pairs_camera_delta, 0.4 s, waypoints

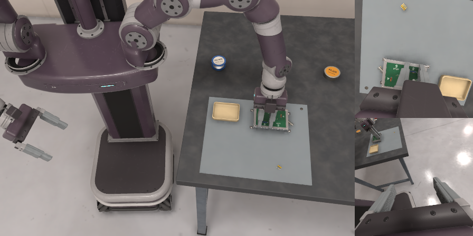R -343 64 966, 77 49 41, -23 82 -53, 94. L 288 13 1133, 2 75 67, -99 -9 14, 24. Camera 999, -6 -55 -83

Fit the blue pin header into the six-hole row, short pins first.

R: position x=+0 y=+0 z=+0 rotation rx=+0.0 ry=+0.0 rz=+0.0 | L: position x=+0 y=+0 z=+0 rotation rx=-0.4 ry=+0.3 rz=-0.2 grip=-8
